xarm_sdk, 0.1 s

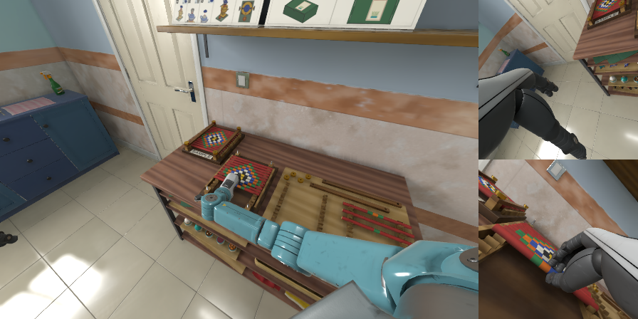R 594 -198 851, 38 -41 -83, 53 -64 56, 8, tips 15 36 124, 24 59 125, 7 59 125. L 367 336 1105, 0 0 -100, -100 0 0, 96, tips 15 12 123, 21 -106 124, 4 -106 125. Base. Head -22 41. Camera 127 -31 1432, 70 -28 -65, -37 -93 0
right.set_servo_cartesian([593.9, -197.9, 851.2, 146.2, -1.5, 40.8])
right.set_gripper_position(73)
right.move_thumb(15.1, 35.6, 124.2)
right.move_index(24.5, 58.7, 125.3)
right.move_middle(6.6, 58.9, 125.1)
left.set_servo_cartesian([366.7, 336.4, 1104.7, 180.0, 0.0, -90.0])
left.set_gripper_position(850)
left.move_thumb(15.1, 12.0, 123.1)
left.move_index(21.2, -105.7, 124.2)
left.move_middle(4.1, -106.2, 125.3)
base.move(0.0, 0.0, 0.0)
head.move(-21.7, 40.8)

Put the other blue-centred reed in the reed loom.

right.set_servo_cartesian([593.9, -197.9, 851.1, 146.3, -1.5, 40.8])
right.set_gripper_position(0)
right.move_thumb(16.1, 45.6, 121.2)
right.move_index(23.3, 52.8, 123.4)
right.move_middle(6.1, 53.0, 122.8)
left.set_servo_cartesian([366.6, 336.4, 1104.8, 180.0, 0.0, -90.0])
base.move(0.0, 0.1, 0.0)
head.move(-21.6, 40.8)
